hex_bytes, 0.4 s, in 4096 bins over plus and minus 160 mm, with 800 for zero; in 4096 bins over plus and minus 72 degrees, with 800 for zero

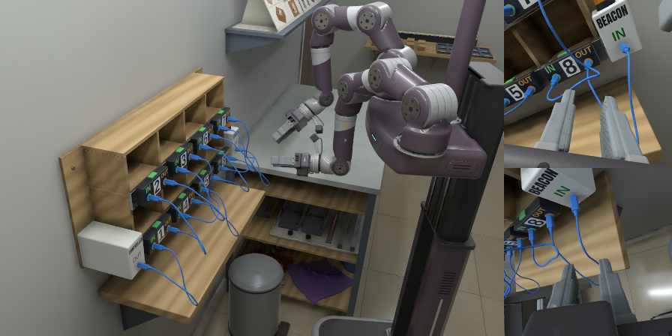R 115 706 1511, -73 63 -26, 26 61 75, 26. L 105 741 1391, -96 11 24, 26 61 75, 30. Base. Camera 902, 2 48 88, 100 -3 0

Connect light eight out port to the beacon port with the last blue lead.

800800800800800800B9C7F57FB7BA800800800AEF800800800
